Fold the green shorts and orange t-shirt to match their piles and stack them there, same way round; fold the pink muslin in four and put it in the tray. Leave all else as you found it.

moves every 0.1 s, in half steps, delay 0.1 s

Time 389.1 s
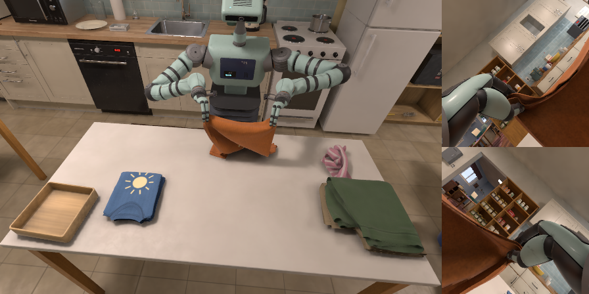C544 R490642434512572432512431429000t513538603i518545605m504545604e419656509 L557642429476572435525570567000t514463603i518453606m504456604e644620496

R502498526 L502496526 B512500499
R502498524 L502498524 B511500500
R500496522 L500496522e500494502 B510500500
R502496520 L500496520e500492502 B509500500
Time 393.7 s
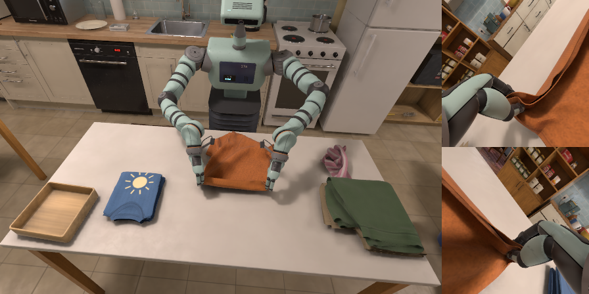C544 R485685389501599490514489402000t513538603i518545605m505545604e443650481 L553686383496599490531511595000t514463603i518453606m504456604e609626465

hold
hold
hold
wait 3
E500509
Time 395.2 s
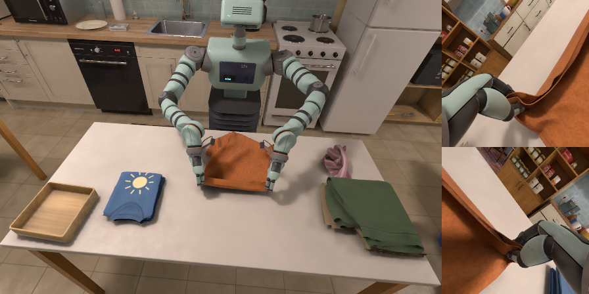C544 R485685389501599489514489402000t513538603i518545605m505545604e443650481 L553686383496599490531511595000t514463603i518453606m504456604e609626465

hold
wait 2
B505500500
B517500500
B530500500
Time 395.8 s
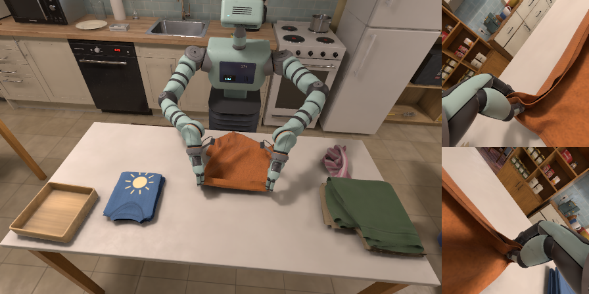C544 R485684387501599488514488402000t513538603i518545605m505545604e443650478 L553684381496599489531512594000t514463603i518453606m504456604e608626462

B539500500
R499504492502500500500 B544500500
B543500500
B535500500
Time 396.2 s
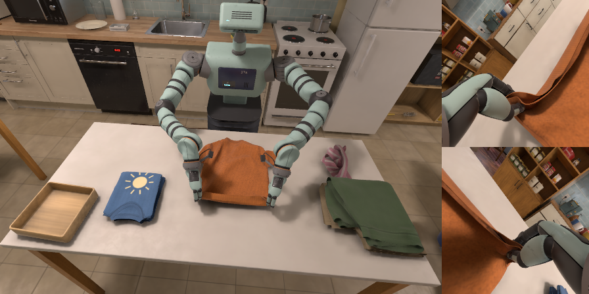C544 R483686367501599490514490401000t513538603i518545605m505545604e442650460 L551687361497599490531510595000t514463603i518453606m504456604e606626444

B523500500
hold
hold
hold
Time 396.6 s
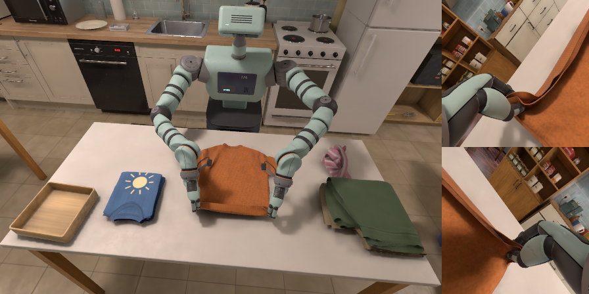C544 R482685362501599489514489402000t513538603i518545605m505545604e440650454 L550685356497599490531511594000t514463603i518453606m504456604e607625438

R500498502
hold
hold
hold
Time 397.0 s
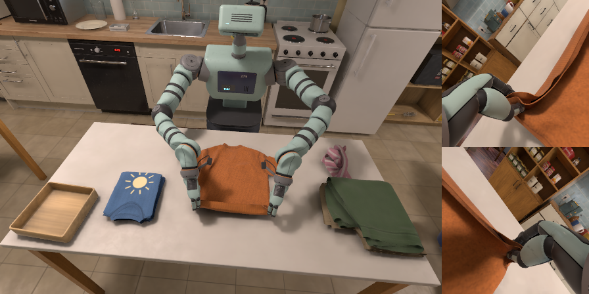C544 R483686362501599490514490401000t513538603i518545605m505545604e441650454 L550686356496599490531511595000t514463603i518453606m504456604e606626438

hold
hold
hold
hold
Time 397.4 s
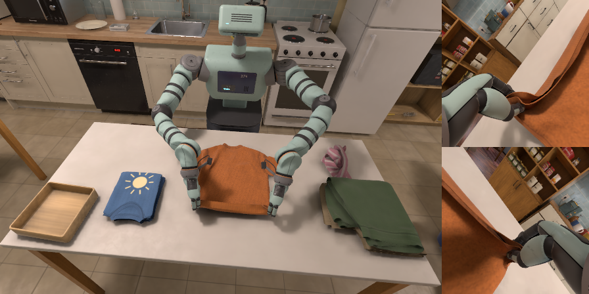C544 R483685362501599489514489402000t513538603i518545605m505545604e441650454 L550685356497599490531511595000t514463603i518453606m504456604e606626438

hold
hold
hold
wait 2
R500500502 L500500502
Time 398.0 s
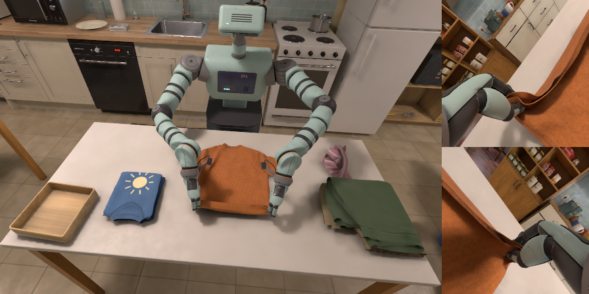C544 R483685362501599489514489402000t513538603i518545605m505545604e441650454 L550685356496599490531511595000t514463603i518453606m504456604e606626438

R500504500500502500500 L500504500500498500500
R498510498500504500500 L500508498500496500500
R498512496500506500500 L502512496500494500500
R497516494500506500500 L502514496500494500500
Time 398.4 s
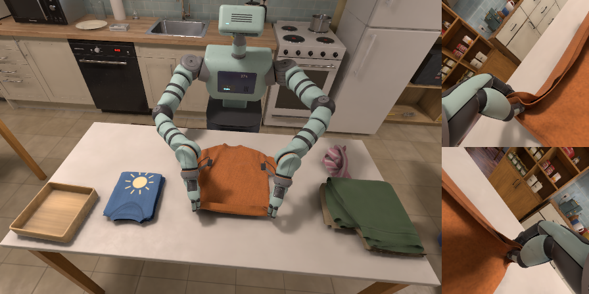C544 R482687361501599490512490401000t513538603i518545605m505545604e442650454 L550687355497599490529511595000t514463603i518453606m504456604e605627438

R497518494500506500500 L501516494500494498500
R496516496500506500500 L501516494500494498500
R498514496498506500500 L502514496500494500500
R500510498498504500500 L500510498
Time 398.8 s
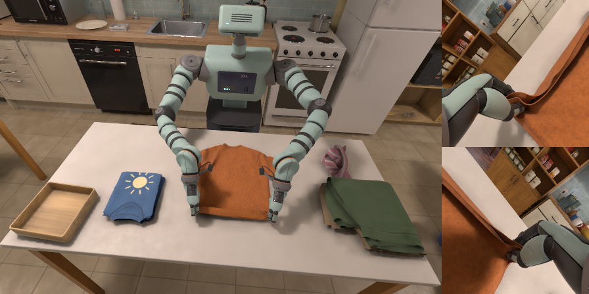C544 R482692359501599490507490401000t513538603i518545605m505545604e445652453 L551692353498599490524510596000t514463603i518453606m504456604e602630437

R498506500500504500500 L500504500498498500500
L500500502
L500498504500498500500
R500496502
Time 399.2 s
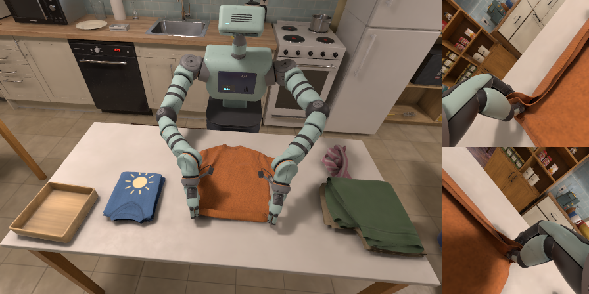C544 R481693359501599490505490401000t513538603i518545605m505545604e446652453 L551693353497599490523511597000t514463603i518453606m504456604e601631437

hold
hold
R500496502498504500500 L500496500498496500500m500507496
R500494498496508500500t503520490i498484492m499493497 L500496498496492500500t502479489i499518492m500504498
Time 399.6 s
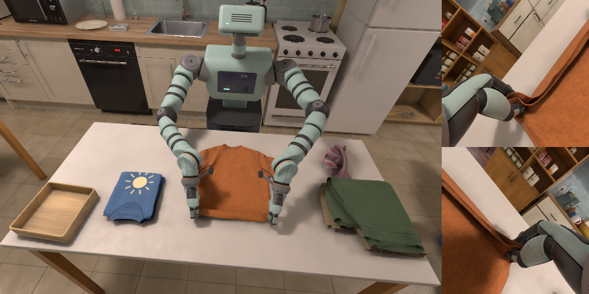C544 R481693359501599489504489401000t513538603i518545605m505545604e446652453 L551693352497599490522511597000t514463603i518453606m504456604e601631437

R500494496496508500500t501502498i499497497m499502499 L500496498496492500500t500497498i500504497m500497500
R500496498494508501500t500493502i499502500m499503501 L498496498494492501500t499506501i500499499m500496501
R500496498494506501500t500485502i499509500m499509501 L498494496494494501500t499513502i501492500m499489502
R500494496494502501500t500488502i499505500m499505501 L500494496494498501500t499511502i500496500m499494502
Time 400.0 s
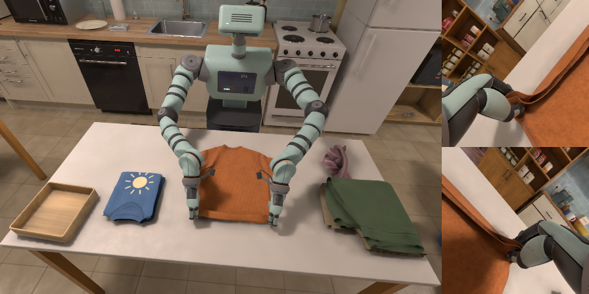C544 R481693357500599486498486401000t512535603i518547605m504548605e447653453 L551693351498599486516514598001t513466603i518452605m504453604e600631437

R500494496492500499500t500488501i500509500m500508500 L500494496492500501500t500511501i500492501m500492501
R500494496492500499500t500497500i500502500m500501500 L500494496492500501500t500503500i500498500m500499500
R500494496494500501500t500495500i500506500m500506500 L500494496494500501500t500506500i500494500m500494500
R500494496494500501500t500499500i500502500m500502500 L498496496494500503500t500501500i500499500m500499500
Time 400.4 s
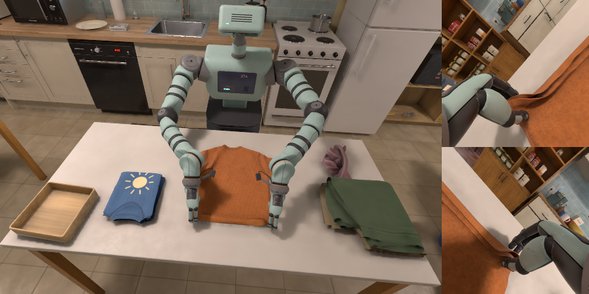C544 R481692355500598481498481402019t513523605i518555605m503555605e447653453 L550692349497598481516519597019t513476605i518445605m503445605e600632437

R500496496492500501500t500493500i500507500m500507500 L498496496492500503500t500506500i500494500m500494500
R500496496492500501500t500498500i500502500m500502500 L500494496492500501500t500501500i500498500m500499500
R500494496492500501500t500493500i500506500m500506500 L500494498492500501500t500507500i500493500m500493500
R500494498494500499500t500498500i500501500m500501500 L500496498492500501500t500501500i500499500m500499500
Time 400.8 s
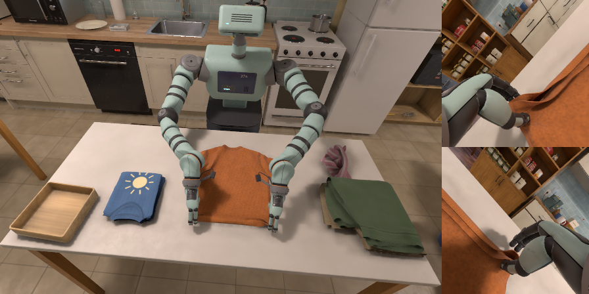C544 R481692353499597476498476403028t513519605i518560605m503560605e447653453 L550692347496597476515524596027t512480605i518441605m503441606e600633437

R500496498494500499500t500493500i500506500m500507500 L500496498494500501500t500506500i500494500m500494500
R500496496492500501500t500490500i500510500m500510500 L498494496492500501500t500510500i500490500m500490500
R499496490490500501500i500509500 L497494490490500503500
R500494482488500501500 L496496482488500503500
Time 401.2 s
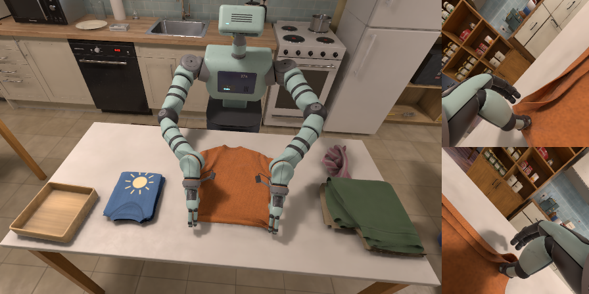C544 R481692352500596470498470405045t512511605i518568605m503568606e448654454 L550692345495595470515530594043t512488605i518432606m503432606e599635437

R500494480486500501500 L496496480486500501500
R500494480486500499500 L496494480486500501500
R501490484486500499500 L497488484488500501500
R499486488490500501500 L497486490490500501500
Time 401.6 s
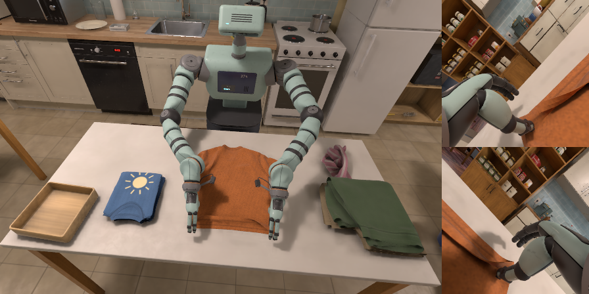C544 R481691346499592461498461408052t512507605i518571605m503572605e451654453 L549691340494592462515539591051t512492605i518429605m503428606e596638437

R500488496494500501500 L500490496
R500492502 L500494500496500500500
hold
hold
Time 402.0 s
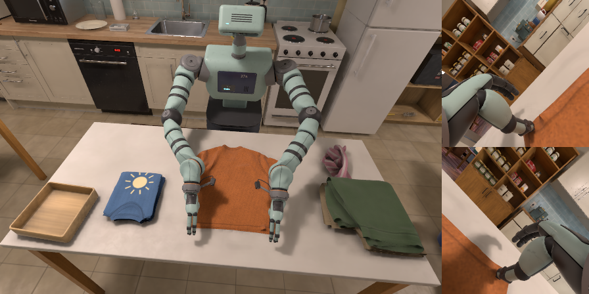C544 R481690345499591458498458409052t512507605i518571605m503572605e451654453 L549690338494591458515542589051t512493605i518428605m503428606e596639437

R498482504 L501484506
R497468506t500502500i500497500m500497500 L503470508t500497500i500502500m500503500e506478497
R495462511500498500500t500505500i500495500m500495500 L507460511500502500500t500495500i500505500m500505500e512472499
R493462513500496502500i500495500m500495500 L507460513500504498500m500505500e516474501
